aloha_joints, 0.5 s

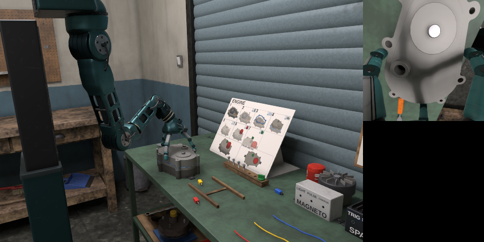R joints -32 7 110 -32 -89 -138, 424 137 72, 1 -6 -100, -95 32 -2, 148, tips 0 -90 150, 81 47 146, -80 46 148. Torso joints 766. Base. Camera -109 -996 520, 44 87 -24, 89 -46 -5
[-0.558, 0.120, 1.914, -0.567, -1.560, -2.407, 1.00, 0.000, -0.090, 0.150, 0.081, 0.047, 0.146, -0.080, 0.046, 0.148, 0.766, 0.000, 0.000, 0.000]

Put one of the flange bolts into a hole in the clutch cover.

[-0.562, 0.142, 1.975, -0.570, -1.631, -2.450, 1.00, 0.000, -0.093, 0.147, 0.082, 0.047, 0.147, -0.081, 0.046, 0.148, 0.766, 0.000, 0.000, 0.000]
